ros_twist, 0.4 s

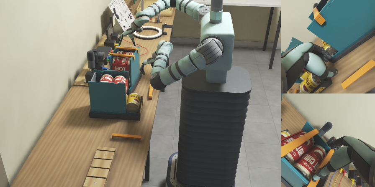R 528 -207 271, 0 0 -100, 100 0 0, 81, tips 13 -10 103, 18 89 104, 3 90 105. L 377 -63 157, 2 0 -100, -100 -6 -2, 32, tips 13 -17 104, 17 -62 105, 3 -62 105. Base. Camera 130 1790 1177, 13 -84 -53, -99 -15 -1

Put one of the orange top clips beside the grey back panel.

right_twist: {linear: {x: 0.000, y: 0.000, z: 0.000}, angular: {x: 0.00, y: 0.00, z: 0.00}}
right_gripper: {position: 0.081}
right_thumb: {thumb_x: 0.000, thumb_y: 0.000, thumb_z: 0.000}
right_index: {index_x: 0.000, index_y: 0.000, index_z: 0.000}
right_middle: {middle_x: 0.000, middle_y: 0.000, middle_z: 0.000}
left_twist: {linear: {x: -0.042, y: -0.033, z: -0.162}, angular: {x: 0.00, y: 0.02, z: 0.00}}
left_gripper: {position: 0.032}
left_thumb: {thumb_x: 0.000, thumb_y: 0.000, thumb_z: 0.000}
left_index: {index_x: 0.000, index_y: 0.000, index_z: 0.000}
left_middle: {middle_x: 0.000, middle_y: 0.000, middle_z: 0.000}
cmd_vel: {linear: {x: 0.000, y: 0.000}, angular: {z: 0.000}}
